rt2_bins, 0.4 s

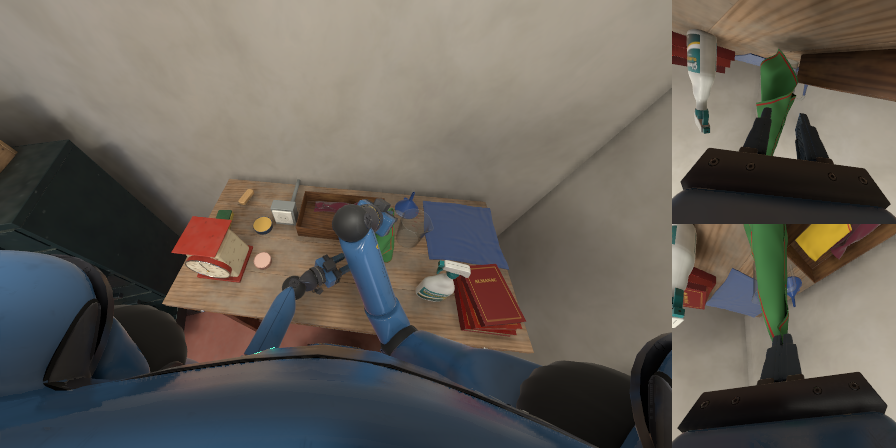R 492 -90 365, 63 -44 -65, 57 82 0, 2. L 449 -2 132, 62 -76 -20, 77 64 -1, 36. Base. Camera 101 8 879, 55 7 -83, 12 -99 0

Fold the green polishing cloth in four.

0 127 128 128 132 127 126 252 128 128 128 128 128 128 159 128 128 128
